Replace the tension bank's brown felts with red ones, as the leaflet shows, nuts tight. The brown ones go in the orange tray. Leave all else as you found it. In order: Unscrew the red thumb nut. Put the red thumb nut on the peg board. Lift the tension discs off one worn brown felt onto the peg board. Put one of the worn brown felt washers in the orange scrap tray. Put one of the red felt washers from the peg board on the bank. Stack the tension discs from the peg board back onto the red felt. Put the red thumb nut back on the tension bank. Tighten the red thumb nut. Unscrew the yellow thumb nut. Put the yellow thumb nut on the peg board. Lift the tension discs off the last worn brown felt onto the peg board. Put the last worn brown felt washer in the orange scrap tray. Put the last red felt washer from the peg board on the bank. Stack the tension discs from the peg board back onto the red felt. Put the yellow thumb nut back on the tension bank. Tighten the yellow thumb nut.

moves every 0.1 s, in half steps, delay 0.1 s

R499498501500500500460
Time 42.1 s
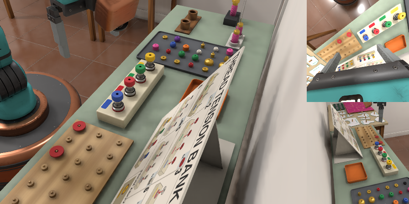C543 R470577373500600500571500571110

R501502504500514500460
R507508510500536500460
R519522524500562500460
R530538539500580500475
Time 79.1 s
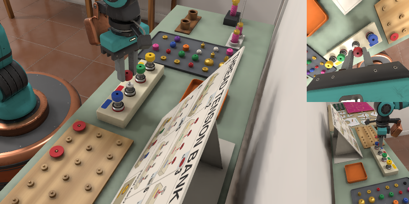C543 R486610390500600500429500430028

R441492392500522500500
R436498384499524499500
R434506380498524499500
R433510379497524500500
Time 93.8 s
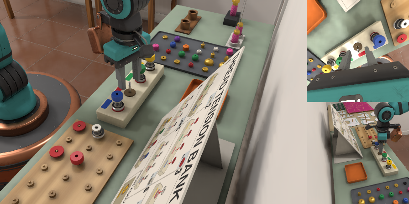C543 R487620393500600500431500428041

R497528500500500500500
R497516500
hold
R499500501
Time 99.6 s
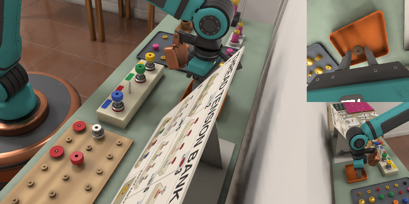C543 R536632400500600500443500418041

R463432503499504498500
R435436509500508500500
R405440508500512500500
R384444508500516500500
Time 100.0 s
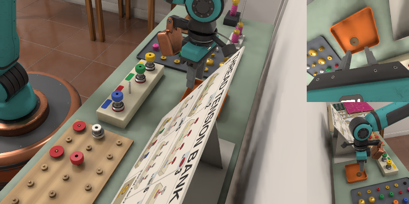C543 R528620401500600500440500420041

R370444500500518500500
R366448492500518500500
R363458480501518502500
R363474469500518503500
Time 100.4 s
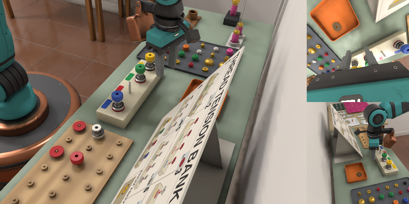C543 R509613401501600500433500426041

R363486456500520503500
R367494445499520501500
R373496433500520500500
R378498423500520500500
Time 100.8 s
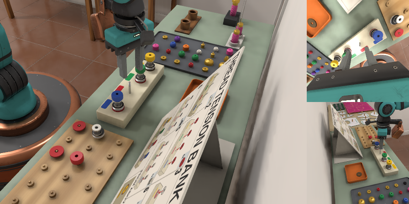C543 R486610393500600500425500434041

R385504413499520502500
R394516405499520502500
R408530406499518502500
R423544411499516502500
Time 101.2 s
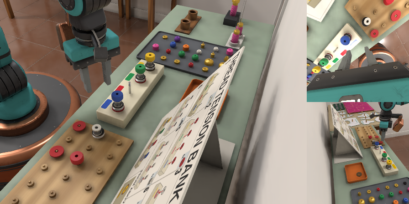C543 R465613377501600500417501445041

R443552431499512502500
R462550452
R481540474
R491526488
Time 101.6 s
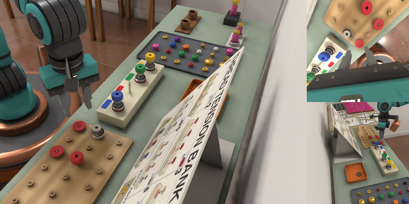C543 R457621367500600500414500449041

R498514496
hold
R500500500500502500500
hold
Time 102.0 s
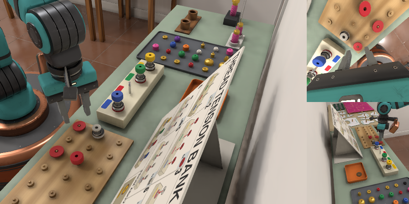C543 R457623367500600500414500449041

hold
hold
R497512501
R498528499
R498540499
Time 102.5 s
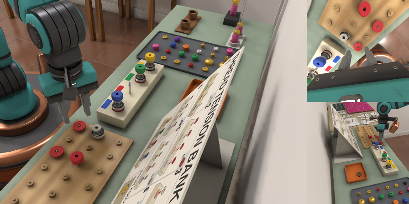C543 R457623367500600500414500450041

R498540499
R497528501
R499516502
R499506502
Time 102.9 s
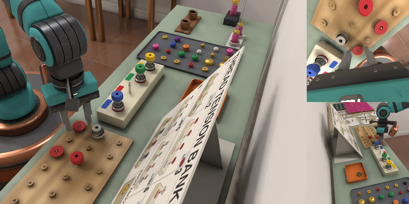C543 R457630366500600500414500450041

hold
hold
R499498502500500500485
hold
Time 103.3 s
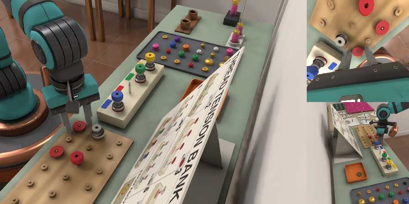C543 R457631366500600500414500450041

hold
hold
hold
R499498502500500500494
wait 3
R499488502
R499474502
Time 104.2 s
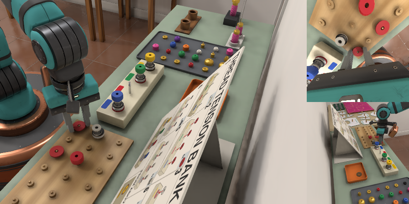C543 R457631366500600500414500450031

R505454507498498499500
R513436514498496499500
R531422530498490499500
R548414545500488500500
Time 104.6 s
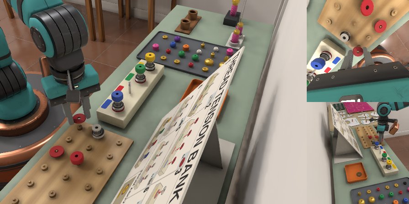C543 R459622368500600500415500448031

R561422554500484500500
R565436558502484501500
R569458563501482498500
R573476569501480498500
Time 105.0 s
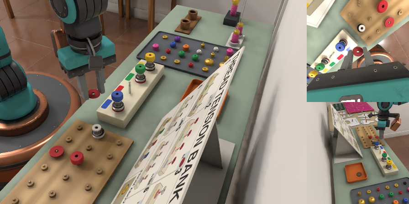C543 R468611376499600499419499441031

R579490574501478498500
R580496573500478500500
R567504563500482500500
R549512547501486499500
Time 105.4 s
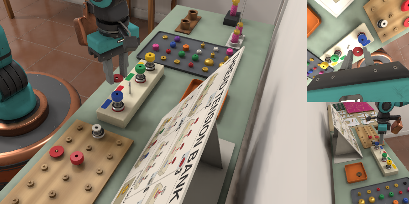C543 R483610389499600499428499431031

R526522528501492499500
R511528514
R503524506
R500516503
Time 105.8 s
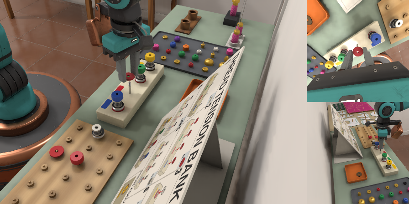C543 R487614393500600500430500428031

hold
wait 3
R499500499
R500504497
R501508499
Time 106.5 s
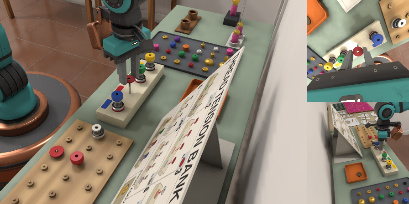C543 R487615393500600500430500428031

R500510500
R499510501
R497510500
R497512500
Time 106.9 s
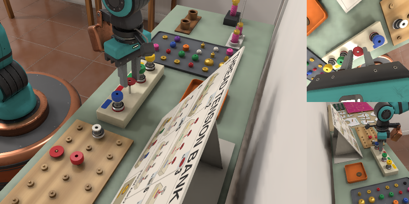C543 R488617393500600500430500428031

R497512500
R499512501
R499512501
R499512501
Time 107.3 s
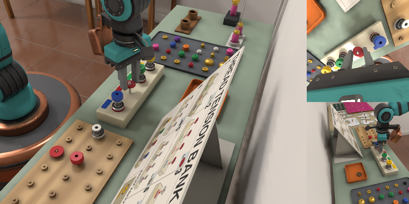C543 R487620393500600500430500428031

R497512500
R497510500
R497510500
R499512501
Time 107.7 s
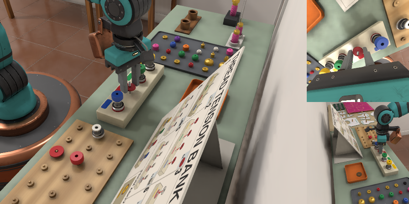C543 R487622393500600500430500428031

R499512501
R499512501
R497512500
R497512500
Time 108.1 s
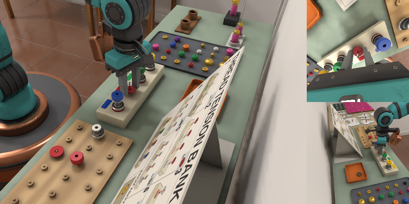C543 R487624393500600500430500428031

R499510499
R500506500
hold
hold
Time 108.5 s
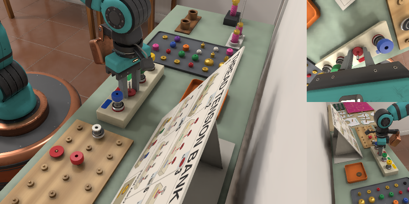C543 R487626393500600500430500428031

hold
R499498501500500500515
R497498500500500500508
hold
R497498500
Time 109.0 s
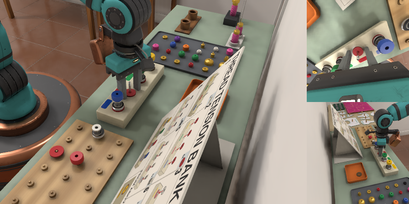C543 R488627393500600500430500428039

R499490501
R499474501
R499448501
R497418500
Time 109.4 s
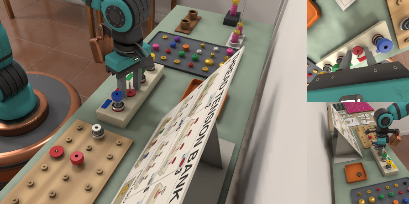C543 R487625393500600500430500428039

R493408493
R489418483500504500500
R477446461500508500500
R464472435500514500500
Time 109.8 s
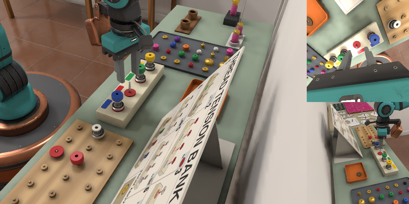C543 R486611391500600500430500429039

R449486410500520500500
R441494394500522500500
R439504394500522500500
R446516405498520499500
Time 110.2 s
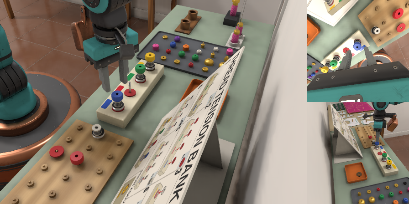C543 R477609374500600501421500438039

R455534421497518500500
R464552438497514500500
R474562457499510502500
R483558474
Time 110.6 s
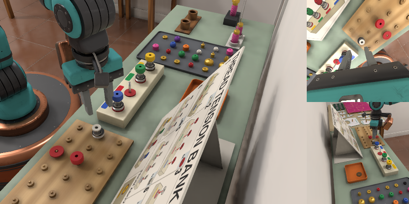C543 R471615363500600500416500445039

R492542487
R495524497
R498512499
hold
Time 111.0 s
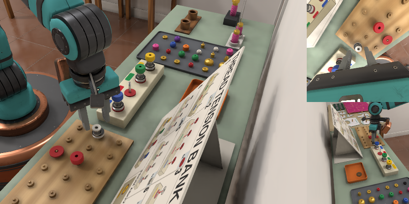C543 R470622361500600500416500446039

hold
hold
hold
R499514502
R499528502
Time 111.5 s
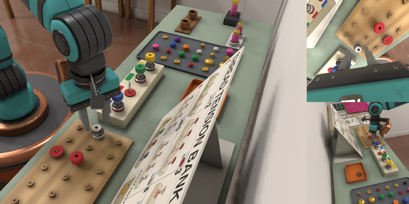C543 R470623360500600500416500446039

R497542501
R497542501
R497532501
R499520502
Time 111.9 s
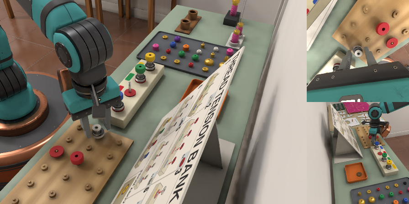C543 R470630360500600500416500446039

hold
hold
hold
R499498502500502500483
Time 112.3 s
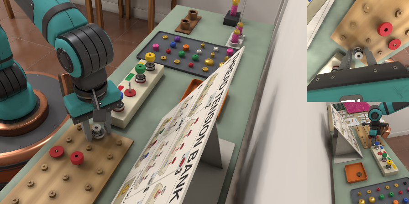C543 R470631360500600500416500446039

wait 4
R499498502500500500493
hold
hold
hold
R499486502
R499472502
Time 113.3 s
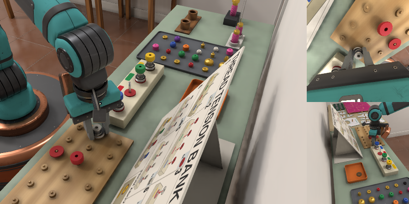C543 R470631361500600500415500447028

R502448508500498500500
R508428517500496500500
R514410530500492500500
R520404539500492500500
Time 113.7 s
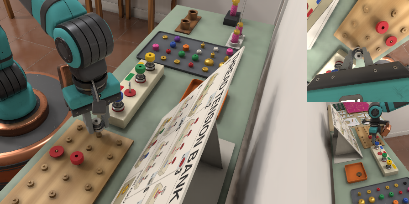C543 R470625362500600500416500446028

R523414549500490500500
R528434555500488500500
R536460568501486498500
R540478581501484498500
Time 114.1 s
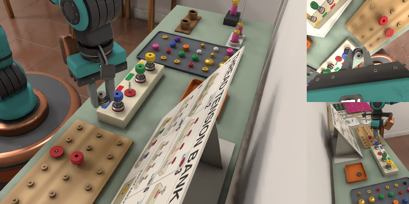C543 R475610370499600500419499441028

R548490596501480498500
R552498602500478500500
R547510591500480500500
R536522570500486500500
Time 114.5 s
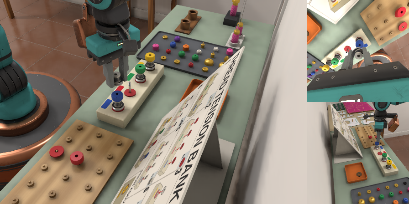C543 R482608384500600500425500433028

R521532542501492499500
R509534523501496499500
R503528509
R499518504
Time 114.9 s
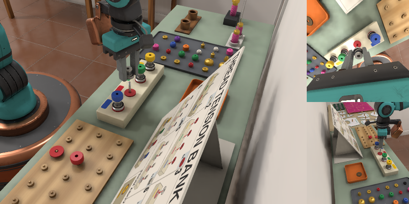C543 R487613393500600500430500429028

hold
R497500500
hold
hold
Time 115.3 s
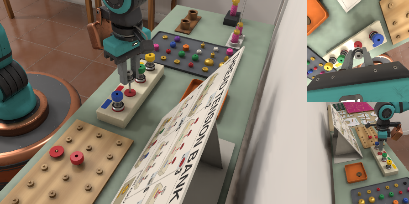C543 R487615393500600500430500428028

R497500500
R499502501
R500506500
R500508500
R499510499
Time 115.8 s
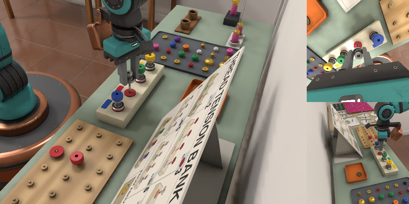C543 R487616393500600500430500428028

R497512500
R497512500
R497512503
R499512501
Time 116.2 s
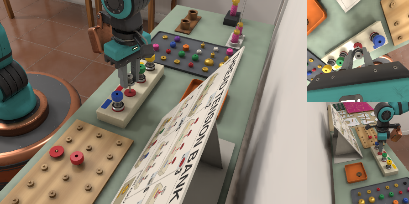C543 R487618393500600500430500428028

R499512501
R497512500
R497512500
R497512500
